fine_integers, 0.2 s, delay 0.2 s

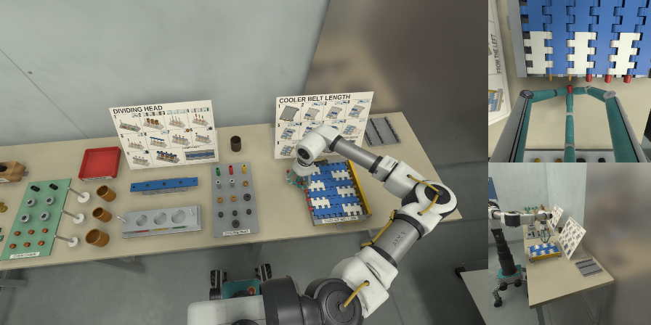R 482 -289 36, 0 -4 -100, -87 49 -1, 5, tips 0 -12 199, 10 7 199, -3 2 199. Base. Head -6 60. Camera 66 -16 998, 49 -5 -87, -10 -99 0
48192,-28944,3558,15815,-26877,452,526,0,-1157,19909,1024,658,19916,-286,173,19874,0,0,0,-1003,10504

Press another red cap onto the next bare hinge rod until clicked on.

48248,-29335,3305,15822,-26886,508,0,0,-739,19766,579,169,19777,-86,39,19806,0,4,0,-1001,10504
